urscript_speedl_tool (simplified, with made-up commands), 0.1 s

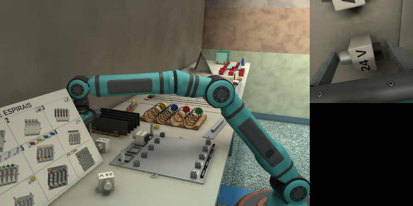R -286 466 1047, 1 100 0, -29 0 -96, 87. Base. Camera 1348, 1 27 96, 100 -2 0

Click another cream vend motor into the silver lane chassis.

speedl(in_tool([0.000, 0.000, 0.000, 0.00, 0.00, 0.00]), a=5)
rq_move(54)
set_base([0.000, 0.000, 0.00])
